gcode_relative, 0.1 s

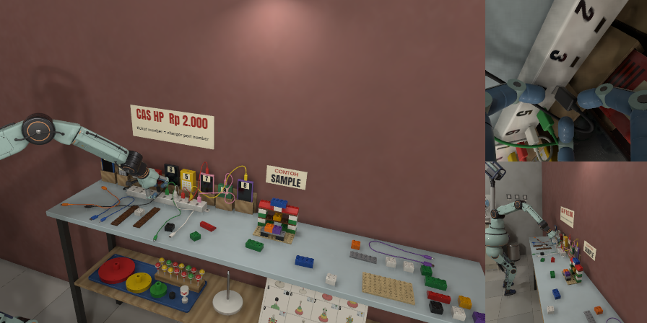R 510 -573 55, 61 -17 -77, 77 -12 63, 36, tips 0 -33 134, 19 11 133, -19 11 133. Base. Camera -865 -1158 829, 91 13 -39, 15 -99 4

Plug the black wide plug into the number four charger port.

G91 G1 X0.9 Y-0.1 Z2.8 A1.6 B1.3 C0.0 S33.9
M100 (thumb) 0.0 4.6 -1.9
M100 (index) -5.0 -3.0 -3.0
M100 (middle) 5.1 -3.4 -3.1
